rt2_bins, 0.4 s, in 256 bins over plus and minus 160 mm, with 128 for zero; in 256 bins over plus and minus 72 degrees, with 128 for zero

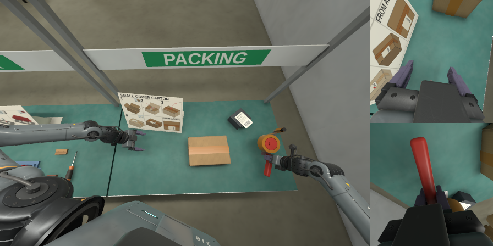R 470 -427 948, 23 12 -96, -13 99 9, 26. L 268 332 964, 21 -45 -87, -91 -42 0, 88. Base. Head 22 69. Camera 212 21 1728, 33 14 -93, 38 -93 0

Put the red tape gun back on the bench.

0 135 90 80 116 148 166 255 128 128 128 128 128 128 15 128 128 128 128 128
